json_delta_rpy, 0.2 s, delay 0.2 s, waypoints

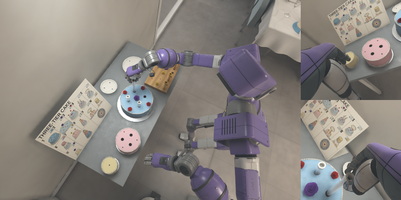R 614 -99 966, 0 0 -100, 97 26 0, 15, tips 14 30 124, 24 59 126, 6 60 125, -11 43 56. L 371 341 982, 0 0 -100, -100 0 0, 96, tips 15 12 123, 21 -106 124, 4 -106 125, -13 -107 122. Base. Camera 464 466 1901, 1 -44 -90, -98 -20 8

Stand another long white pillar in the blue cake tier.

{"right": {"position": {"x": -0.6, "y": -0.4, "z": -7.1}, "rotation": {"roll": -0.3, "pitch": -0.1, "yaw": 0.1}, "grip": 0.01, "thumb": {"thumb_x": 2.6, "thumb_y": 19.1, "thumb_z": -6.0}, "index": {"index_x": -2.3, "index_y": -12.2, "index_z": -4.2}, "middle": {"middle_x": -0.3, "middle_y": -9.9, "middle_z": -4.5}, "ring": {"ring_x": 0.0, "ring_y": 0.0, "ring_z": -0.1}}, "left": {"position": {"x": -0.2, "y": 0.0, "z": -1.0}}, "base": {"forward": 0.0, "left": -0.4, "turn_left": 0.0}}
